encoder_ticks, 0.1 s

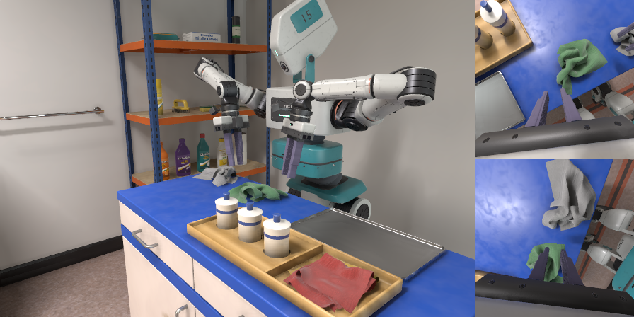R joints 126 25 -113 111 -60 63 -18, 383 -28 93, 2 19 -98, -100 -5 -3, 29. L joints 128 58 -110 136 -76 79 55, 345 197 96, 18 -7 -98, -34 -94 0, 31. Torso joints 219. Base. Camera 1114 934 404, -59 -77 -24, -79 61 -1
3477,2331,765,3313,1369,2767,1845,29,3509,2712,798,3595,1183,2948,2672,31,219,0,0,2048

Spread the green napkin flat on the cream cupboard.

3447,2289,765,3310,1360,2730,1867,29,3482,2669,797,3637,1152,2898,2686,31,219,0,0,2048
